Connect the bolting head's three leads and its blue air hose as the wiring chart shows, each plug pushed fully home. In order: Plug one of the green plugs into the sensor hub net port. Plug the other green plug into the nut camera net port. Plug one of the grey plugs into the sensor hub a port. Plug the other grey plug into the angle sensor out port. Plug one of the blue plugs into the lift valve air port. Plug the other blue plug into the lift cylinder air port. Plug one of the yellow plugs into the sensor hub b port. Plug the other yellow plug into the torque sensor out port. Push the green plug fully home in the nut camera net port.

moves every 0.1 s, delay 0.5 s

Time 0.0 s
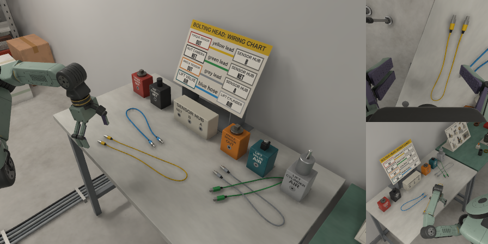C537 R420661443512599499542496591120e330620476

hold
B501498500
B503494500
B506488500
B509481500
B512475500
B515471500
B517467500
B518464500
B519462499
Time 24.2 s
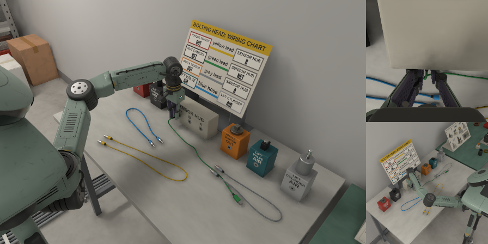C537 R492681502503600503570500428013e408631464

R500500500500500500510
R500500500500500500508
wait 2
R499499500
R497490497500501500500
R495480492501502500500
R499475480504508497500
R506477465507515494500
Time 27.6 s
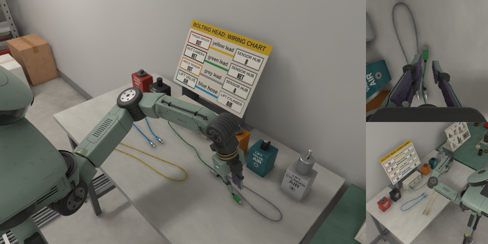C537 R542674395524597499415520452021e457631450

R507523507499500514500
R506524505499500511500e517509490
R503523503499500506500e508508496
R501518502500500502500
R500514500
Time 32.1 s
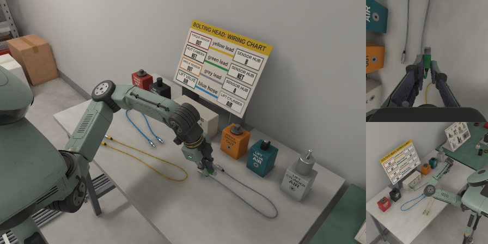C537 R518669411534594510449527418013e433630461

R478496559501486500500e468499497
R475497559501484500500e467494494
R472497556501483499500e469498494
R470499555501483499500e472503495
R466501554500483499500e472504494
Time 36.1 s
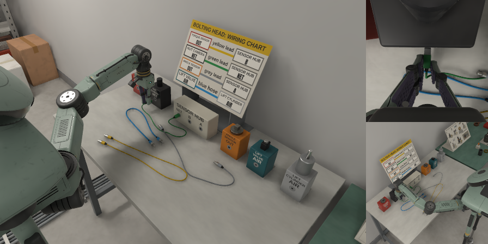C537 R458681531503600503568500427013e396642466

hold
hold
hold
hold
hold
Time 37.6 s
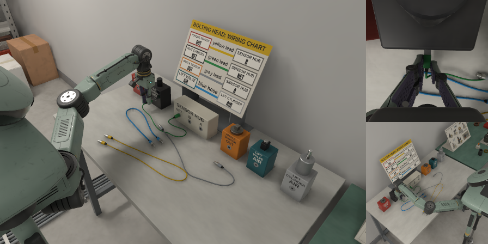C537 R458681532503600504569501428013e397642466

R504499504
R504499504
R505499504
R505499504
R506499505
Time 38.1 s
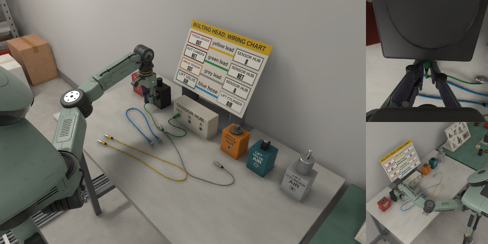C537 R461681533502600503570501429013e400642466

R507499506
R507499507
R505499505
hold
R504500503
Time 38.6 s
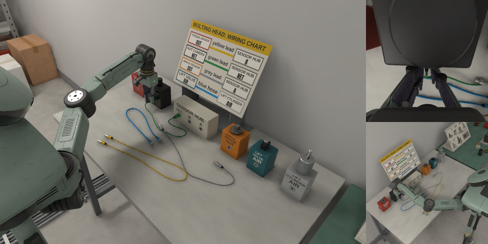C537 R462681534502600503570501429013e404642466

R502500502
R501499501
R500499500
hold
hold
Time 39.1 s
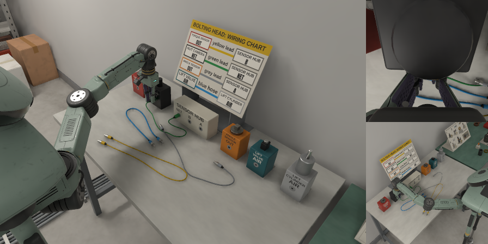C537 R462681535502600503570501429013e405642467

hold
hold
hold
hold
hold
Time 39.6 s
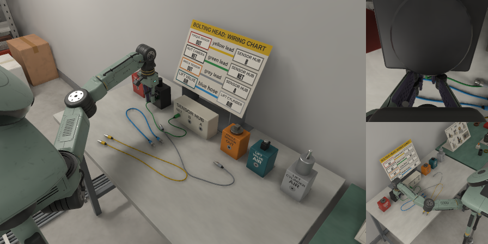C537 R462681535502600504570501429013e403642467

hold
hold
hold
hold
hold
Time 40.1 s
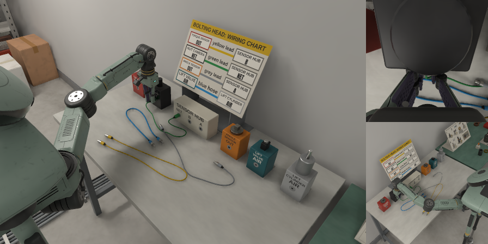C537 R462681535503600504570501429013e403642466

hold
hold
hold
hold
hold
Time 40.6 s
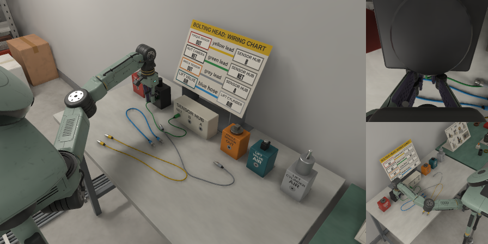C537 R462681535503600504570501429013e403642466

hold
hold
hold
hold
hold
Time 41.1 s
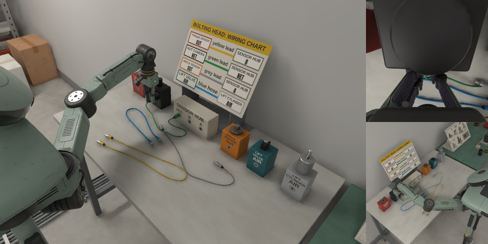C537 R462681535503600504570501429013e403642466

hold
hold
R500499500500500500513
hold
hold
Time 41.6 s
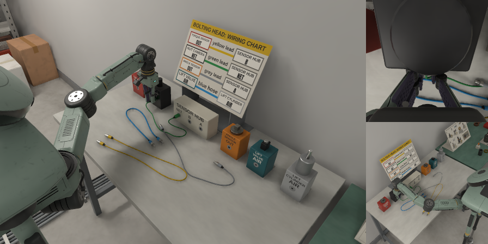C537 R462681535503600504570501429013e403642466

hold
hold
hold
R499496499
R496487496500501500500e496490498
R495478488501498499500
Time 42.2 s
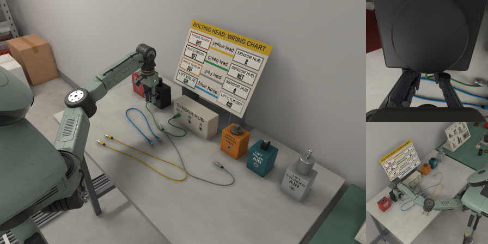C537 R462681535503600504570501429026e404642466

R497474477503490498500
R500476468505481497500
R505480460505473495500e465489489
R508486455505468492500
R511493455505466490500
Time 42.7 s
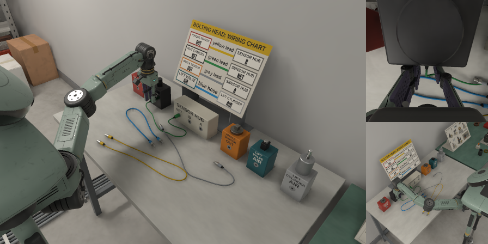C537 R461677534503600504570501429026e400639466

R512501457504466489500
R514508459503466487500e479501492
R515512461502468486500e482502493
R514514467500472487500e488504496
R513514472499476488500
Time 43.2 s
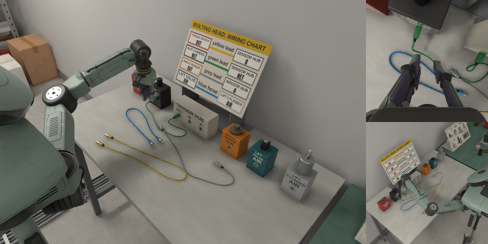C537 R463666514508598517594499466026e382635460

R509511480500483491500
R506507488500490494500
R503503495499495497500
hold
hold
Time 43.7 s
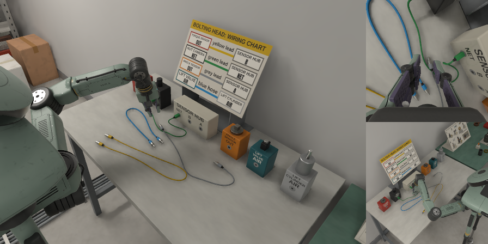C537 R470672493516594530594476524026e374636457

R501504510496500503496
R502509521491500507500
R503514532486499510500
R504517539483499512500
R504520533486499510500e542504513
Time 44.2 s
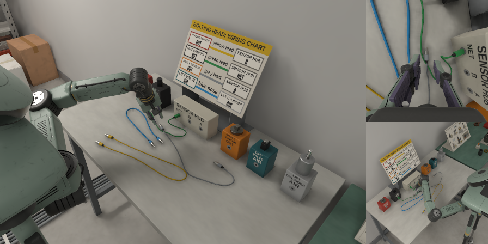C537 R473674488519593532588469536026e373637457

R503522522491499507500e529505508
R500520510496500504500
R499519503
R497514498
R494507495
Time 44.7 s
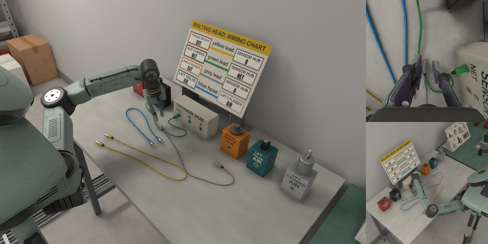C537 R474680501505599513590490541022e388638463

R494502493
R496501492
R499500491
R503500490
R505500489
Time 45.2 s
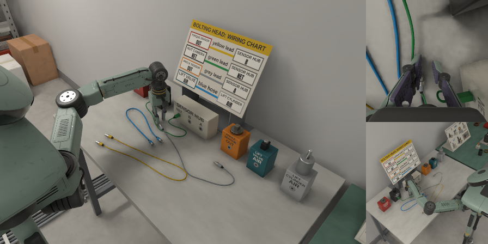C537 R474690507498600503591500542022e394643465

R505500489
R505500488e500496499
R506500488
R506499488
R506500487
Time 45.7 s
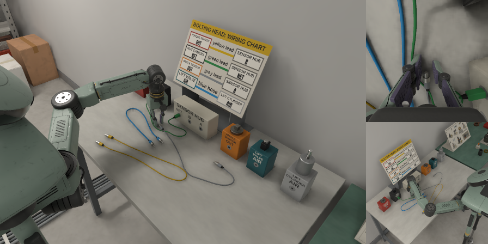C537 R473691502498600504591500542022e391643465

R506501487
R506501488
R504501492
hold
hold
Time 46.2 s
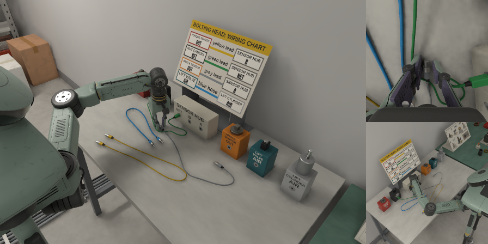C537 R476691496498600504591500542022e392642465

hold
R501500498
R502500497
R502500496
R502500496
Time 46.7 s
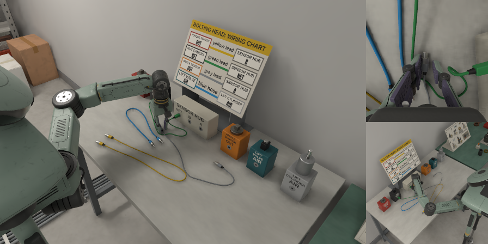C537 R478691492498600504591500542022e392642465

hold
hold
R501501499
hold
hold
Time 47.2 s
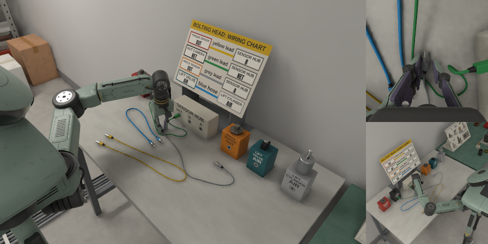C537 R478691491498600504591500542022e393642465

R500500499
hold
R500499498
R500499496
R500500496
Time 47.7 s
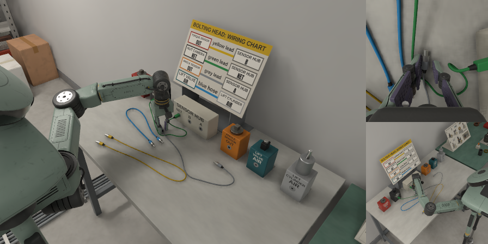C537 R478691490498600504591500542022e393642465

R500501497
R500501498
hold
hold
hold
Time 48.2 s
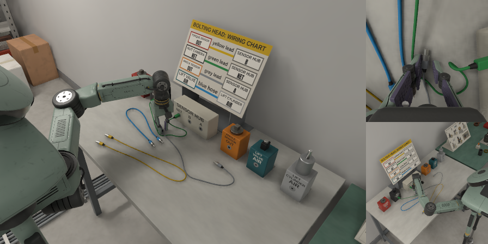C537 R478691489498600504591500542022e392642465

hold
R501501500500500500478
hold
hold
R500500499
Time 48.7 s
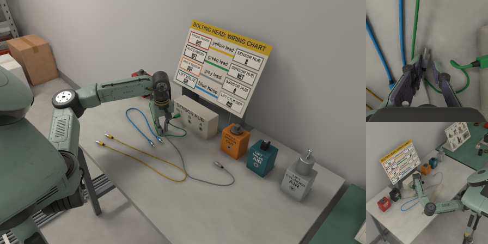C537 R478691489498600504591500542022e392642465

hold
hold
hold
hold
R500498500
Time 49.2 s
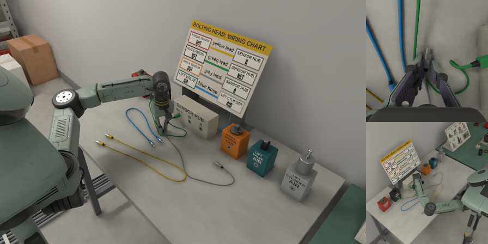C537 R478691489498600504591500542013e392642465

R500488500499503500500
R502478498499509500500e503488498
R510471493500519500500e511485499
R520471487500528500500e519489501
R530482479499535500500e525495503
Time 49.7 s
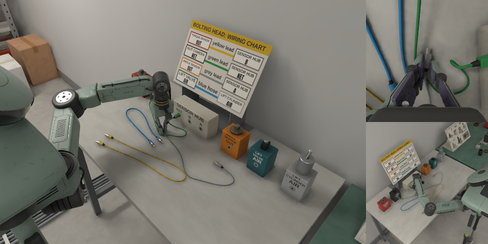C537 R478691489498600504591500542012e392642465

R536495474499538500500e529501504
R538501474500538500500e531505504
R538502475500539499500e532506503
R537503478500537499500e532507502
R534505485501532499500e530505500
